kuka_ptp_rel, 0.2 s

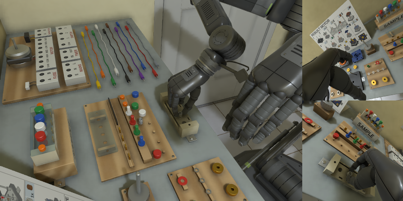R joints 120 54 -114 126 -127 73 -89, 498 -213 33, 6 -1 -100, 98 -18 6, 3, tips 15 33 124, 16 58 126, 6 43 69, -10 41 61, -22 41 55. L joints 115 17 -71 93 -111 103 -110, 531 12 240, 0 0 -100, -100 0 0, 96, tips 15 12 123, 21 -106 124, 4 -106 125, -13 -107 122, -28 -104 102. Torso joints 177. Camera 825 158 517, -39 -63 -67, -86 51 2

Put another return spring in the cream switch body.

R: GRIP(6.3)
R: SET_thumb({thumb_x -0.1, thumb_y -3.3, thumb_z 0.2})
R: SET_index({index_x -0.1, index_y 3.1, index_z 0.2})
